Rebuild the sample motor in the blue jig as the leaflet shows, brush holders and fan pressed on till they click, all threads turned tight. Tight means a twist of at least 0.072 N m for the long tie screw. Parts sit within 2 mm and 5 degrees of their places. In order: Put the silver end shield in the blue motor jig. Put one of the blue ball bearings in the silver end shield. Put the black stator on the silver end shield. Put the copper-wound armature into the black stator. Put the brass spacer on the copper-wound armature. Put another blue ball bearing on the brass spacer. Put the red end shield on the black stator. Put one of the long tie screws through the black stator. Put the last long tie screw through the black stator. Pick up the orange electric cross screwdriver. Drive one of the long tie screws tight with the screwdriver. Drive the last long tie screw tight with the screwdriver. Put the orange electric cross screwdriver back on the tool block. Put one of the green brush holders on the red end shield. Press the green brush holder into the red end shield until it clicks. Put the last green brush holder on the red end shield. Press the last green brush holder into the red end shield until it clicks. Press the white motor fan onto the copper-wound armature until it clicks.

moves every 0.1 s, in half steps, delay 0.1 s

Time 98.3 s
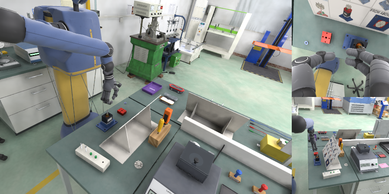C534 R466668471515599498461504408027t500475658i515524660m485524660e383545401

R529540627500500475500e607538532
R528546626498498474500e620546540
R527552620498498474500e626556552
R526556611500498475500e622564559
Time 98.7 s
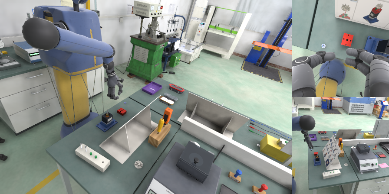C534 R473676497532595496463509407027t500475658i515524660m485524660e408550409

R520562590499498477500e601570551
R513562565498498480500e579576542
R508542536
R502516515500500494500
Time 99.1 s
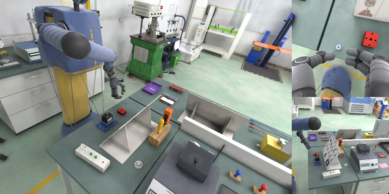C534 R478690516547588496466513407027t500475658i515524660m485524660e434565424

hold
hold
hold
hold
